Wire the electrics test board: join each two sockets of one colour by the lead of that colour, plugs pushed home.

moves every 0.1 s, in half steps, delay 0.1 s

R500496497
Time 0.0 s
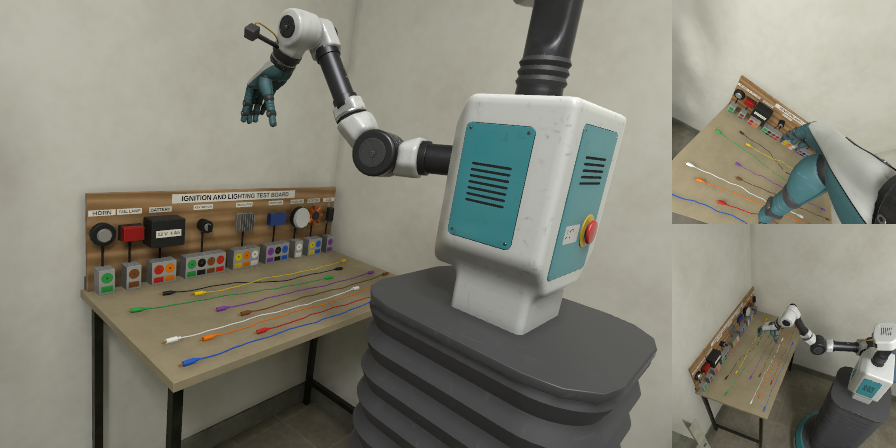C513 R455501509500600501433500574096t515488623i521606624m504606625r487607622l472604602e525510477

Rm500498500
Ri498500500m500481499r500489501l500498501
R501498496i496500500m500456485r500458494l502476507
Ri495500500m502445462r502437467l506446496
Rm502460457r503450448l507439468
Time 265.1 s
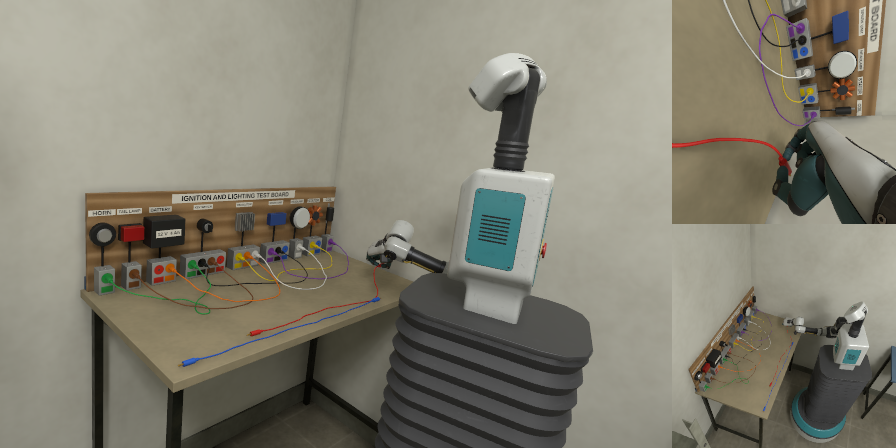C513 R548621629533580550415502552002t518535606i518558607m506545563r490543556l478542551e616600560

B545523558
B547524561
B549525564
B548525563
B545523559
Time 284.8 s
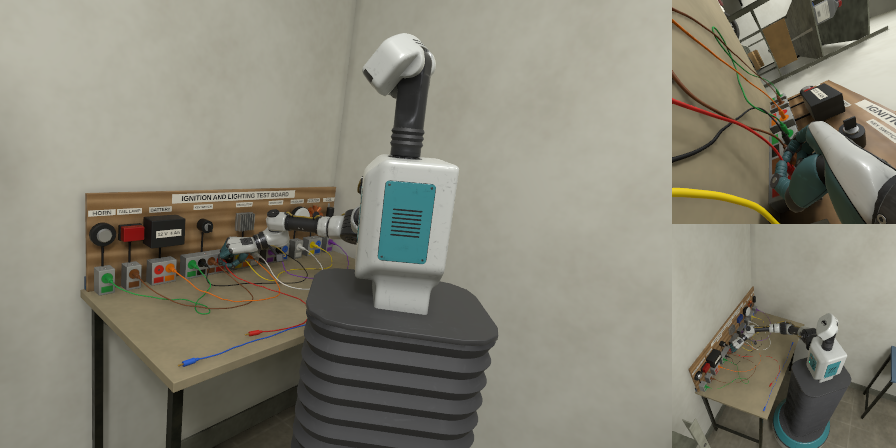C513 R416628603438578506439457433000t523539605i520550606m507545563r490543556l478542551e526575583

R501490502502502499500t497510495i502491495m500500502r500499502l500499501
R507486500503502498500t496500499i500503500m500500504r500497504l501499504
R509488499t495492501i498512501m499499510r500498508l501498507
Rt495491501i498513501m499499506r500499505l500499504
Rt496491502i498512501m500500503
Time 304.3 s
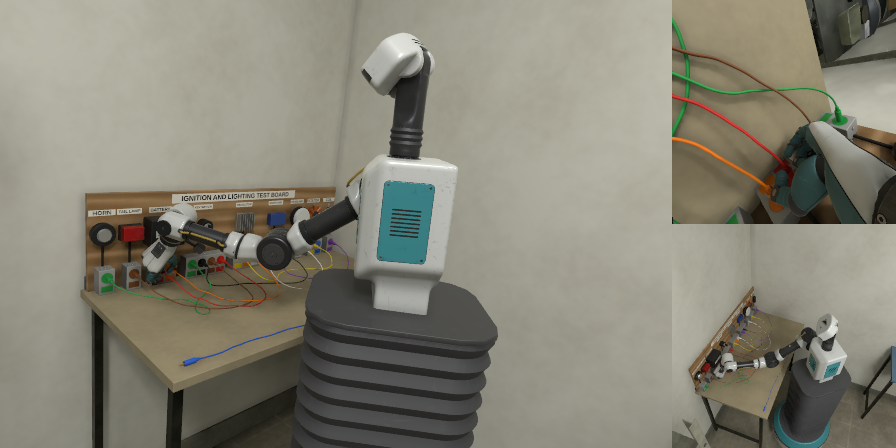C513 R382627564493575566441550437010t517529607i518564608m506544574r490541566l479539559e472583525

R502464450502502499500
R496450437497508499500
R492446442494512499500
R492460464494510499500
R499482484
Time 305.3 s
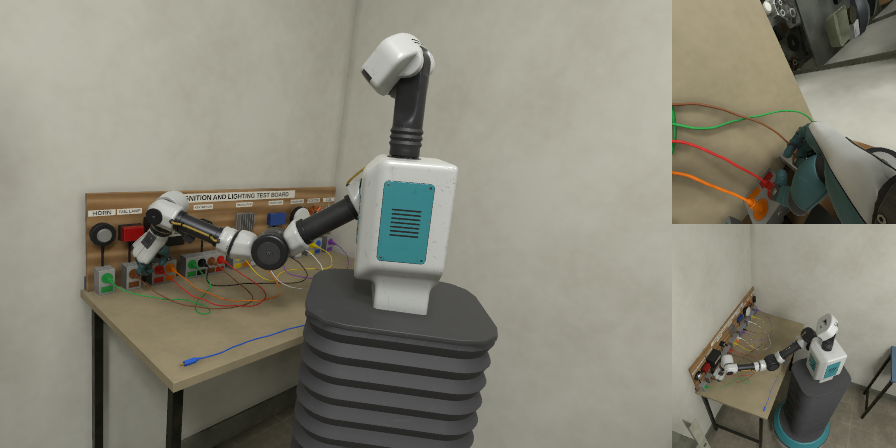C513 R381617551498577564438549439010t517530607i518564608m506544574r490540566l479539559e469580517

B477498523
R508492497501500502500 B464497536
B453496547
R508492498 B445495555
B438494562
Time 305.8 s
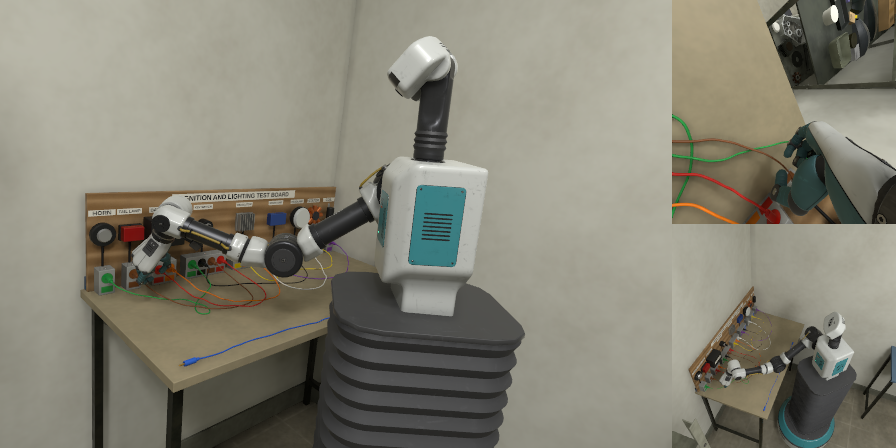C513 R391617530489576564446549431010t517530607i518564608m506544574r490540566l479539559e483581509

B435493566
B433493568
B435493567
B439493563
B444494557
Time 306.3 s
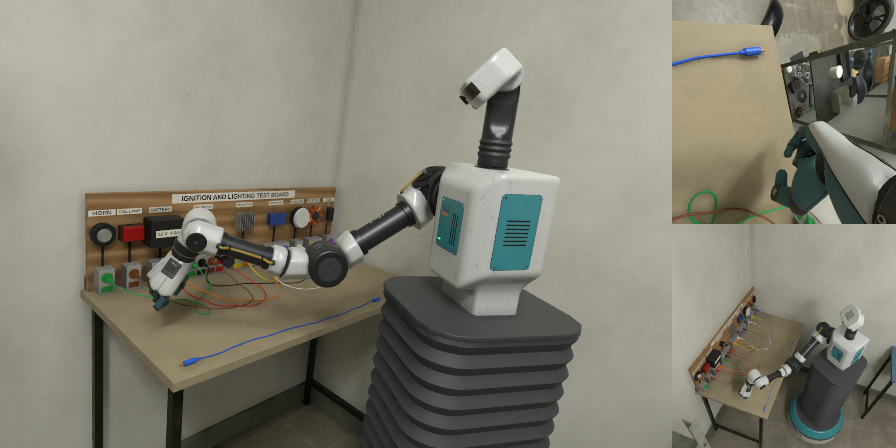C513 R414617497474576559464549421010t517530607i518564608m506544574r490540566l479539559e508580498

B452495549
B462497538
B474498526
B487499514
hold
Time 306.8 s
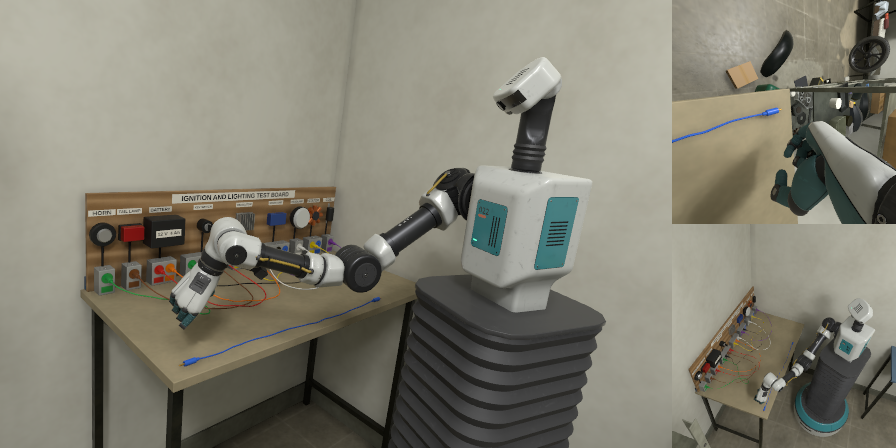C513 R430617483466576555474549417010t517530607i518564608m506544574r490540566l479539559e522580495

hold
hold
hold
hold
hold
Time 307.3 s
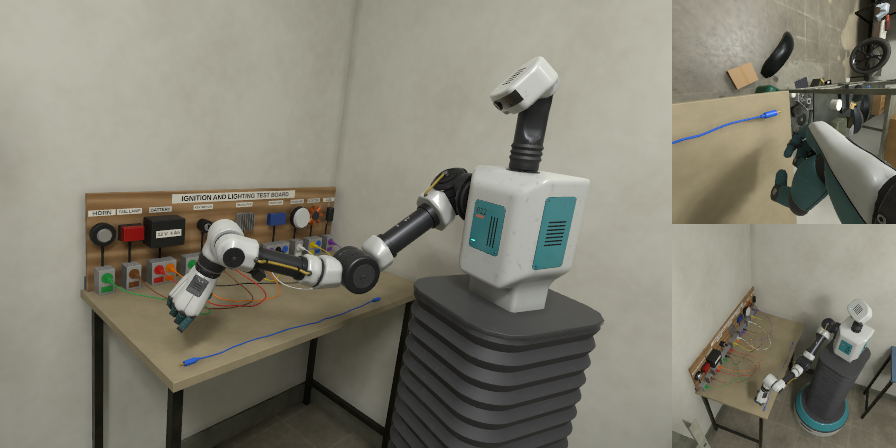C513 R429617482467576555475549417010t517530607i518564608m506544574r490540566l479539559e523581495

hold
hold
hold
hold
R504496498498510498500
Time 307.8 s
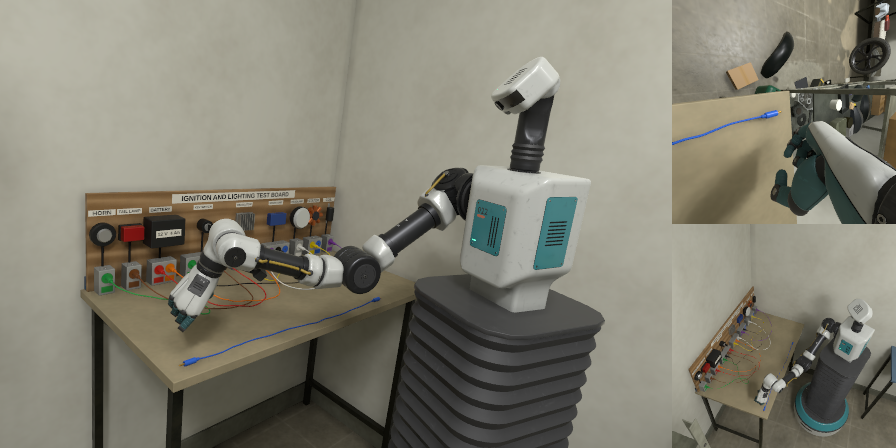C513 R429617482467576555475549417010t517530607i518564608m506544574r490540566l479539559e523581495

R504498496493520495500
R501498492491528493500
R501500492489532493500
R501498492487534493500
R503500492487536493500
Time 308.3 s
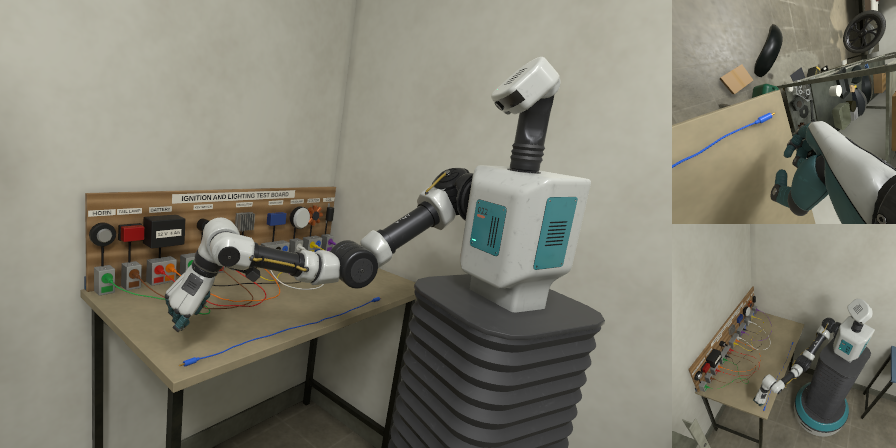C513 R429618480485582555458545421010t517530607i518564608m506544574r490540566l479539559e520576494

R503498492487536495500
R503500492487536495500
R503498494485536495500
R503500494485536495500
R503500494486534497500
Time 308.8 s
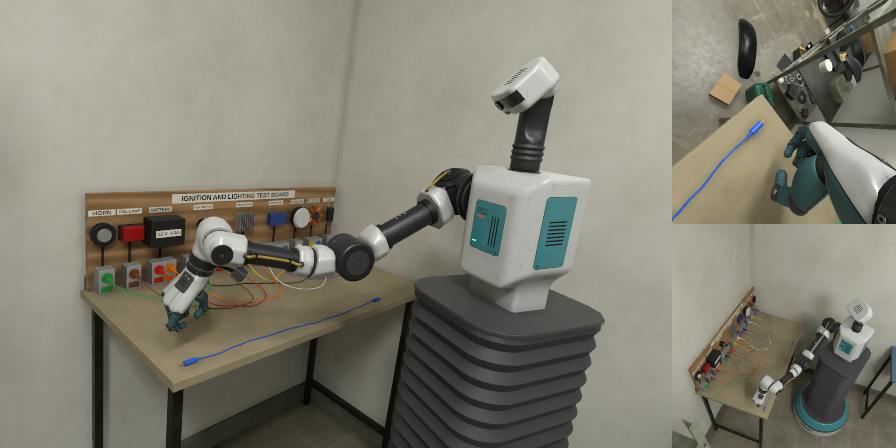C513 R430619478505589546436538433010t517530607i518564608m506544574r490540566l479539559e517572494

R503500494486534497500
R503500494484536498500
R503500494484536500500
R505500493484536500500
R506500495484536500500
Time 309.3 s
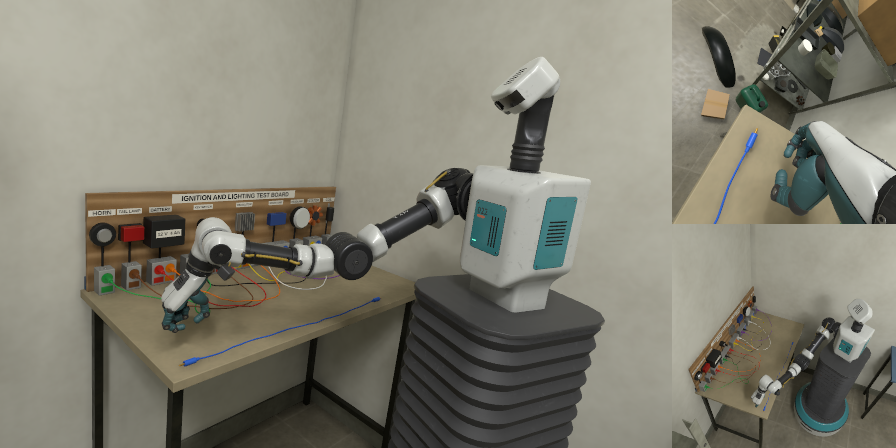C513 R431620476519594530419532451010t517530607i518564608m506544574r490540566l479539559e517573495

R506502495484536501500
R505502493486534501500
R507502493484534503500
R507502493484534503500
R508504495484536503500
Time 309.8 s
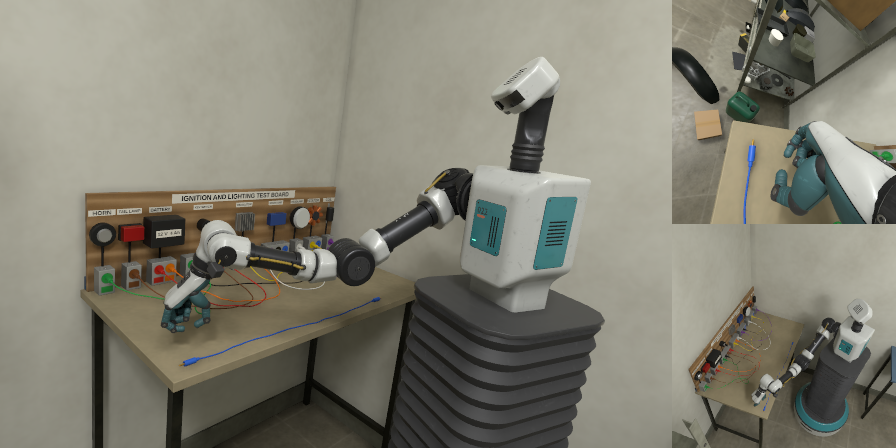C513 R432622474523597509406525475010t517530607i518564608m506544574r490540566l479539559e520578497

R506502495484536505500
R507504493484534505500
R507504493487534507500
R507502493487534507500
R509504493485534509500
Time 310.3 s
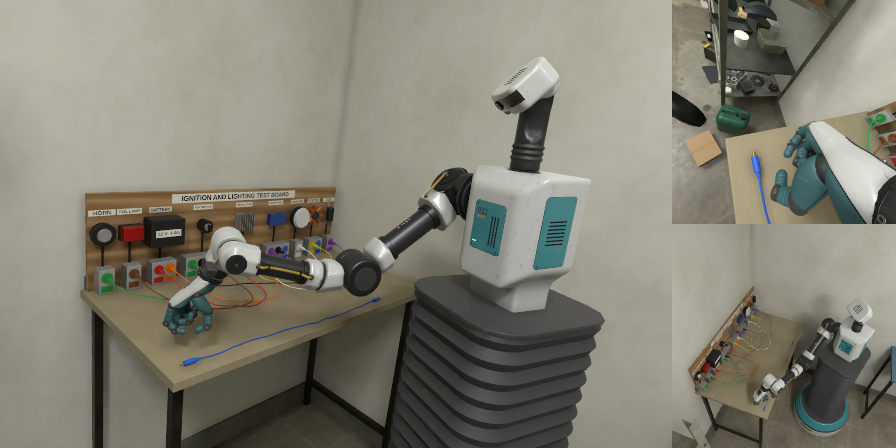C513 R433624472519598492402519500010t517530607i518564608m506544574r490540566l479539559e524583498

R509504493485534509500
R509506493487536511500
R509504493487536511500
R511508493487534511500
R509506493489534513500
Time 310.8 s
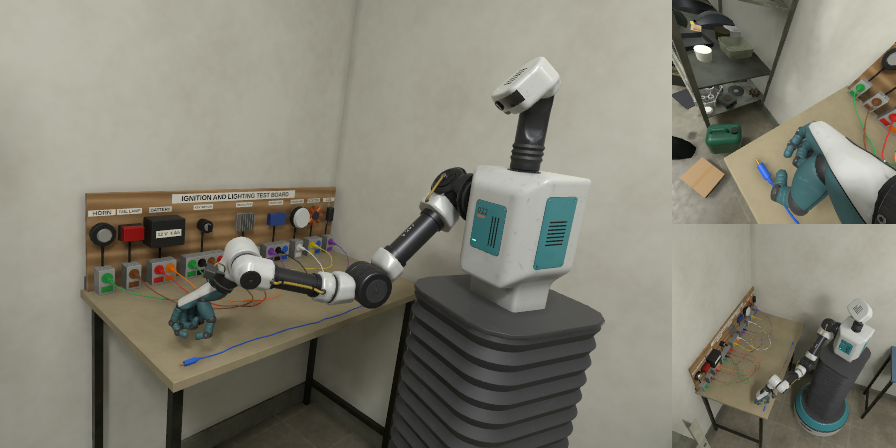C513 R434626470503597474405511531010t517530607i518564608m506544574r490540566l479539559e532591497

R509508491489534515500
R511508489489534515500
R511510491491534515500
R509510491491532515500
R509514491493530513500
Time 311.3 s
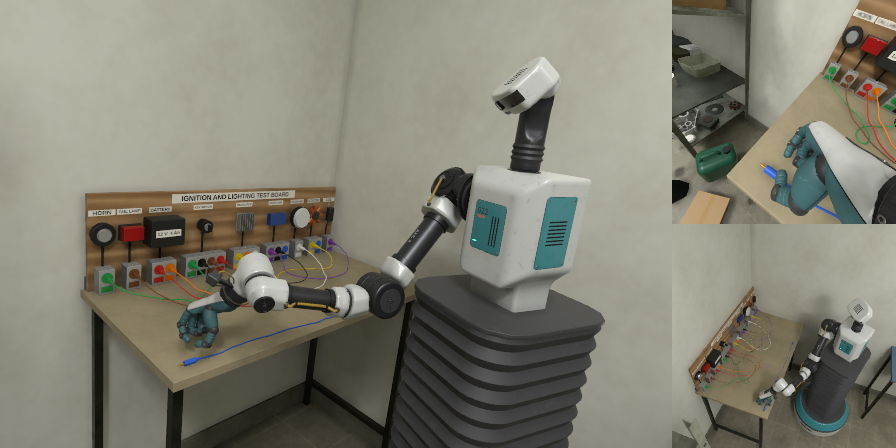C513 R435629468482593468417503556010t517530607i518564608m506544574r490540566l479539559e540596494

R507516493495524511500
R506516495497518508500
R506510497499510506500
hold
hold
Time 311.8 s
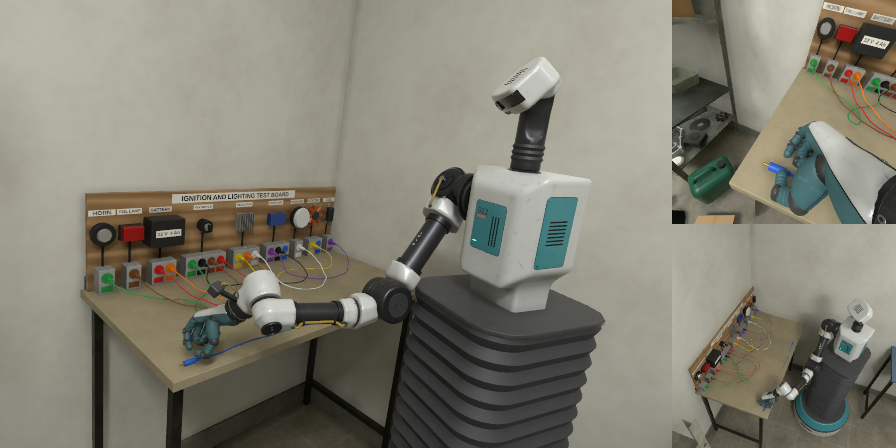C513 R436632467472591469426500567010t517530607i518564608m506544574r490540566l479539559e544597493

hold
R500512498
R500528496
R502532498
R502524498t500505500i500495500
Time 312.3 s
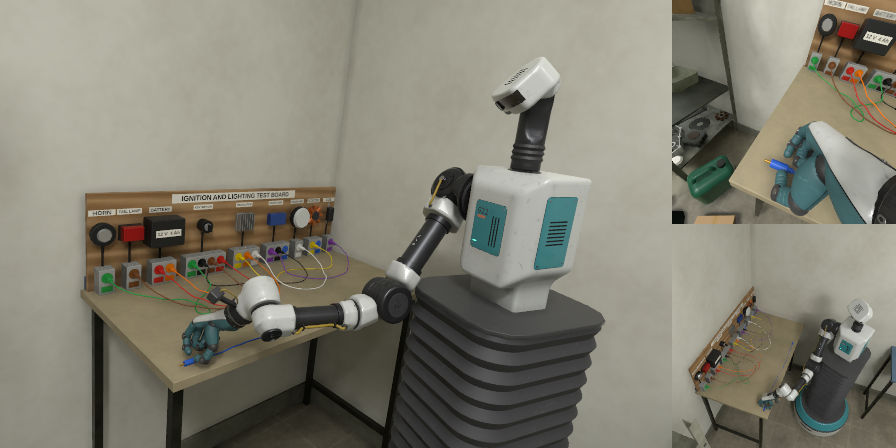C513 R436636466472591469426500567010t517530607i518564608m506544574r490540566l479539559e543597493

R502514500
Ri500495500
Ri501495500
R502502500i500497500
Rt500504497i501495497m500500499r500500499l500500499
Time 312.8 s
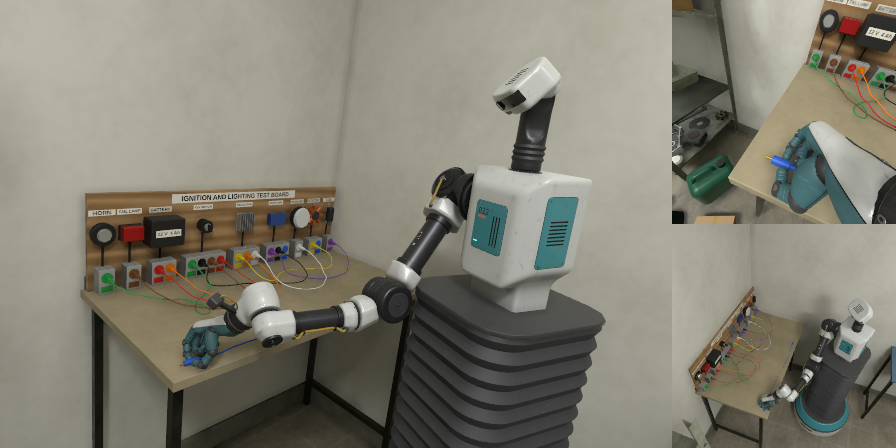C513 R435638466472591469426500567003t518534607i518558608m507544574r490540566l479539559e543597493

Rt501511493i502489493m500500497r500500497l500500497
R504500500t502517490i504484490l501500497
Rt501515491i503485491m500500497r500500497
Rt502517491i504484491m500500497r500500497l501501497
R503490510500504500500m500500497
